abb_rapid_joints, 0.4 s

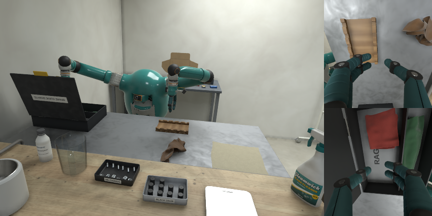R joints 141 102 -93 97 -74 97 26, 490 -421 173, 14 0 -99, -99 0 -14, 30, tips 0 -24 145, 12 23 147, -12 23 146. L joints 133 84 -80 102 -68 100 44, 488 270 166, 2 -1 -100, 100 -9 2, 29, tips 0 23 144, 12 -23 146, -12 -23 146. Torso joints 370. Base. Camera 1670 389 621, -92 -14 -36, -16 99 3
T_ROB_R: MoveAbsJ [141.1,101.6,-93.3,97.4,-73.8,96.9,25.7], vmax, fine, tool0;
T_ROB_R: g_MoveTo 30.0;
T_ROB_R: Set_thumb [0.0,-24.0,145.4];
T_ROB_R: Set_index [11.5,23.1,146.8];
T_ROB_R: Set_middle [-11.5,23.1,146.4];
T_ROB_L: MoveAbsJ [132.6,84.2,-80.0,102.1,-67.5,100.0,44.1], vmax, fine, tool0;
T_ROB_L: g_MoveTo 29.0;
T_ROB_L: Set_thumb [0.0,23.1,144.3];
T_ROB_L: Set_index [11.5,-23.2,145.8];
T_ROB_L: Set_middle [-11.5,-22.8,146.0];
Set_torso [369.6];
Set_base [0.0,0.0,0.0];

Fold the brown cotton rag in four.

T_ROB_R: g_MoveTo 30.4;
T_ROB_R: Set_thumb [0.0,-24.7,145.4];
T_ROB_R: Set_index [11.5,23.2,146.6];
T_ROB_R: Set_middle [-11.5,23.1,146.7];
T_ROB_L: MoveAbsJ [131.1,81.5,-80.6,101.6,-73.6,101.0,33.5], vmax, fine, tool0;
T_ROB_L: g_MoveTo 27.1;
T_ROB_L: Set_thumb [0.0,22.6,145.0];
T_ROB_L: Set_index [11.5,-22.4,146.0];
T_ROB_L: Set_middle [-11.5,-21.0,146.6];
Set_base [0.0,0.1,0.0];
